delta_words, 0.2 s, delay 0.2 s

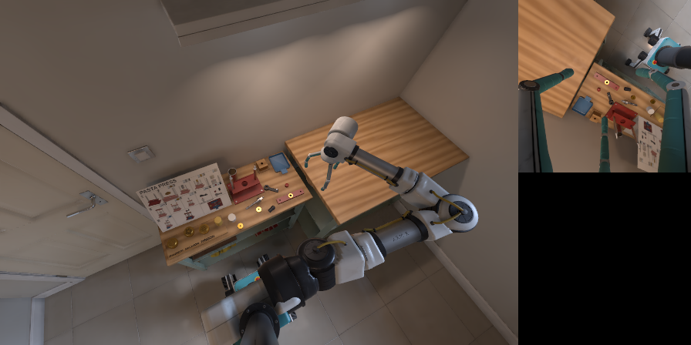R 278 833 461, 1 100 0, -90 0 -44, 136, tips 0 -74 200, 64 37 200, -64 37 200. Camera 1212, 0 87 49, 100 1 0

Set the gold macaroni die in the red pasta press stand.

R left 126 down 39 near 24 tipaway 0 close 33t500518500i485491500m515491500
